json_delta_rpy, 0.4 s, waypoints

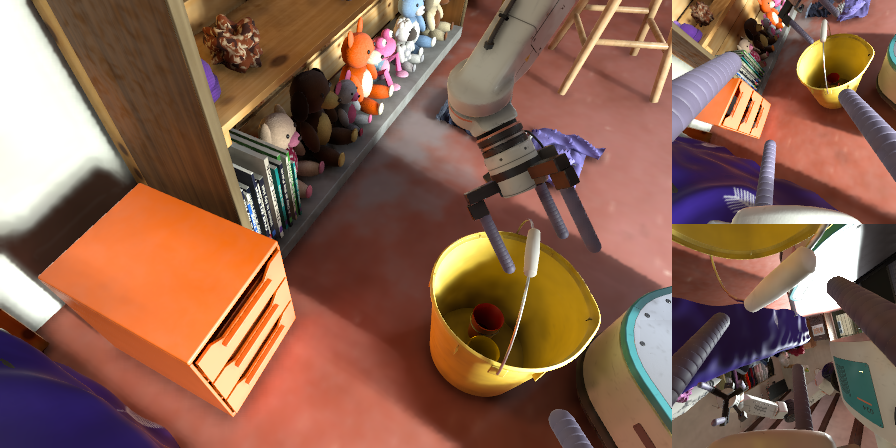R 372 -286 432, -25 77 -59, -73 -55 -41, 116. L 569 -21 558, -16 -88 -44, -93 29 -23, 116. Camera 744 -20 940, -13 -60 -79, -97 24 -3

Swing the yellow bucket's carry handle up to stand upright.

{"right": {"position": {"x": 13.5, "y": -24.4, "z": 16.7}, "rotation": {"roll": 0.1, "pitch": 0.2, "yaw": 0.2}}, "left": {"position": {"x": 0.1, "y": 0.1, "z": -0.2}, "rotation": {"roll": 0.0, "pitch": -0.1, "yaw": 0.0}}}
